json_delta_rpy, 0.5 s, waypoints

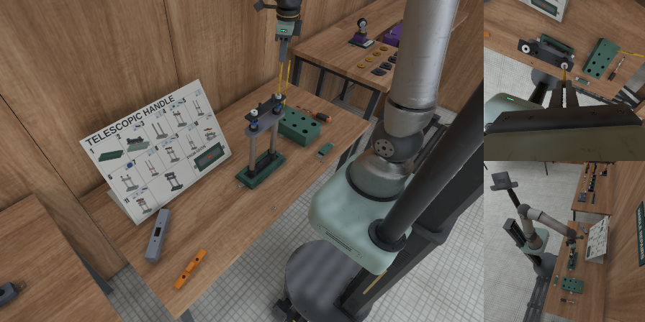R 461 -63 1176, 0 0 -100, 50 -87 0, 5. Base. Camera -45 653 1633, 46 -49 -74, -72 -69 0

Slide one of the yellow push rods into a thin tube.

{"arm": {"position": {"x": 0.0, "y": 0.0, "z": -100.2}, "rotation": {"roll": 0.0, "pitch": -0.1, "yaw": 0.0}, "grip": 0.00}}
